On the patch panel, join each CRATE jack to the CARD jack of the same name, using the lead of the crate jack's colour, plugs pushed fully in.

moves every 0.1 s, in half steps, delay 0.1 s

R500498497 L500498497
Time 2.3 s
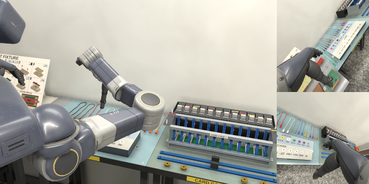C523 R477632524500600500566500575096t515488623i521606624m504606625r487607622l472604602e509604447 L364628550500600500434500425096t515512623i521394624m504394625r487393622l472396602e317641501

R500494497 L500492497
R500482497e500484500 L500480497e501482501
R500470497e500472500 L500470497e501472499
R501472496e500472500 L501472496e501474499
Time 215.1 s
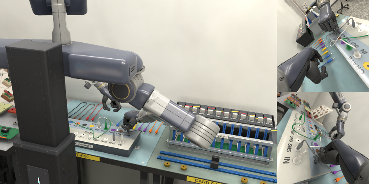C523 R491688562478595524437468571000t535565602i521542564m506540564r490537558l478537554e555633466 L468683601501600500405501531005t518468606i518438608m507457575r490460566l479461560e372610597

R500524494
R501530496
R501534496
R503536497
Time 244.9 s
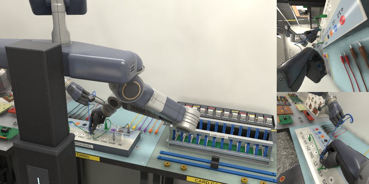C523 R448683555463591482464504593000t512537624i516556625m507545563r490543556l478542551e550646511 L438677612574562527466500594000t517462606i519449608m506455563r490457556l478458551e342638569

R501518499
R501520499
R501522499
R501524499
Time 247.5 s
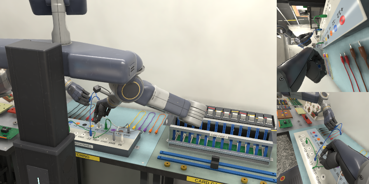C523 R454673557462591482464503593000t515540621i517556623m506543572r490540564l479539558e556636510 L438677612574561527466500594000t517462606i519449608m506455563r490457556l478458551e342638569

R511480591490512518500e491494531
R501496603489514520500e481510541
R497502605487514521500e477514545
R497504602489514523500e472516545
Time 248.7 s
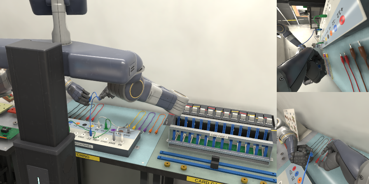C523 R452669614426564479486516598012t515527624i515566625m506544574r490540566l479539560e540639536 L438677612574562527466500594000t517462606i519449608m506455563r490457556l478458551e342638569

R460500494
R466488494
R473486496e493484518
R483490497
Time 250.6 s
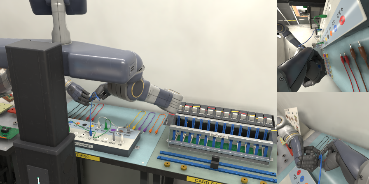C523 R441670614425563480487516598012t515527624i515566625m506544574r490540566l479539560e536639540 L438677612574561527466500594000t517462606i519449608m506455563r490457556l478458551e342637569

hold
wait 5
Rt500506500i500497500
R500498497
R499498499i500496500
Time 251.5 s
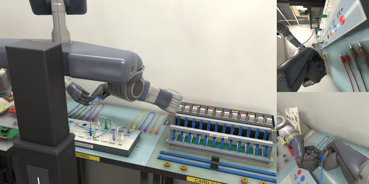C523 R440670613425563480487516598009t515530624i515565625m506544574r490540566l479539560e536639540 L438677612574561527466500594000t517462606i519449608m506455563r490457556l478458551e342637569

Rt500505500i500496500
R501498499t500503500i500496500
Ri500496500
Rt500504499i500497499
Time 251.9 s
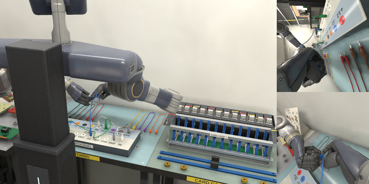C523 R440670613425563480487516598002t515535625i516560625m506544574r490540566l479539560e536639540 L438677612574561527466500594000t517462606i519449608m506455563r490457556l478458551e342637569

Rt501514495i502488496m500500498r500500498l500500498
Rt502523491i504480491m500500497r500500497l501500497
Rt503525490i504477490m500500497
Rt503524490m500500497r500500497l501501497
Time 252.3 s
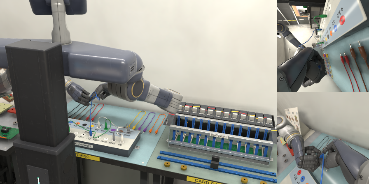C523 R440670613425564480487516598000t515538624i517558625m506544572r490540564l479539557e536639540 L438677612574561527466500594000t517462606i519449608m506455563r490457556l478458551e342637569

Rm500500497r500500497
Rm500500497l500500498
Rt504521491i501479490m500500497r500500497l500500498
Rt504520492i500480491m500500497l500500498
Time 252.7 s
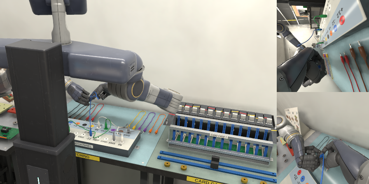C523 R440670613425563480487516598000t513539623i519558625m506544569r491540561l479540555e536639540 L438677612574562527466500594000t517462606i519449608m506455563r490457556l478458551e342637569

Rt504518493i501481492m500500497r499500497l500501498
Ri503482493m500500497r499501498l500501498
Rt504517494i503483494m500500497
Rt504515494i503484494m500501498r500501499
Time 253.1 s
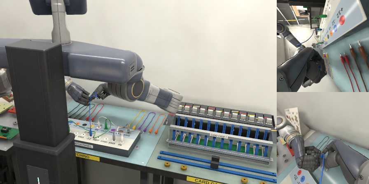C523 R440670614425563480487515598000t512538623i516558625m506544565r490541558l479541552e536639540 L438677612574562527466500594000t517463606i519449608m506455563r490457556l478458551e342637569

Rt504514495i503485495r500501499l500501499
Rt504512496i502488496m500501499
Rt504518494i502482493r500502499
Rt505524490i504476489
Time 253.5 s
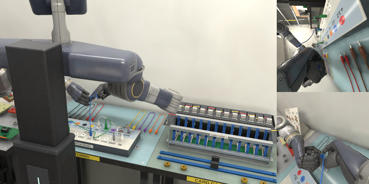C523 R440670614425563480487515598000t513538624i516558625m506545563r490542557l478542551e536639540 L438677612574562527466500594000t517463606i519449608m506455563r490457556l478458551e342637569

hold
Rt505525490
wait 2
Rt506527487i506473487 Lt500497499i501503498
Rt506528487i506472487 Lt500499500i500501500
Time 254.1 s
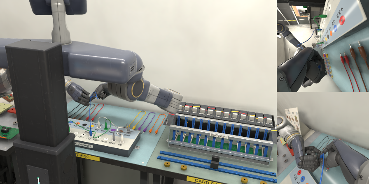C523 R440670614425563480487515598000t513539624i516558625m506545563r490543556l478542551e536639540 L438677612574562527466500594000t517463606i519449608m506455563r490457556l478458551e342638569

Ri506472486 Lt500502500i500498500
Rt506528487 Lt500503500i499497500
Lt500505501i499496500
Lt500506501i499491500m500501503r500502502l500501502
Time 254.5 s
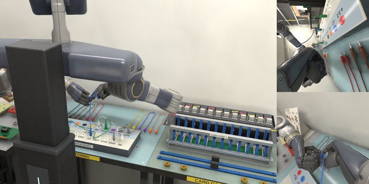C523 R440670614425563480487516598000t512539624i516558625m506545563r490543556l478542551e536639540 L438677612574561527466500594000t517464606i519448608m506455563r490457556l478458551e342638569

Lt500503500m500501504r500501503l501502503
Lm500501507r500502507l501502506
Lm500500506r500500505
Lm500500506r500501503l500500503
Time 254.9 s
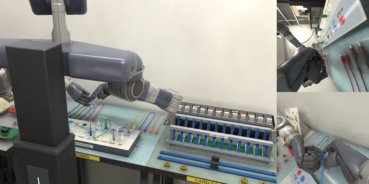C523 R440670614425563480487516598000t512539624i516558625m506545563r490543556l478542551e536639540 L438677612574561527466500594006t517468607i518439608m506456567r490458560l479460554e342637569

Lm500501504r500500502l500500502
Lm500501503r500500502l500500502
L494494494m500500502r500500502
L483484491
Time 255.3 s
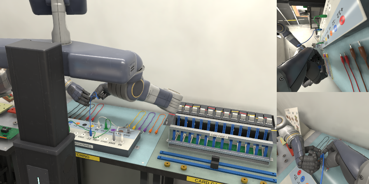C523 R440670614425563480487516598000t512539624i516558625m506545563r490543556l478542551e536639540 L438677612574561527466500594005t517468606i518438608m506457573r490459564l478461558e342637569

L472470489r500501501
L462456484r500501501
L462454484
L472462486e480480489
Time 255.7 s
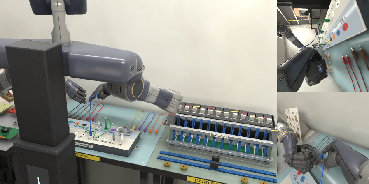C523 R440670614425563480487516598000t512539624i516558625m506545563r490543556l478542551e536639540 L432671610574561527466500594006t517468606i518438608m506456574r490459565l478460559e338636565

L483476491
L494490494
L500496497
hold
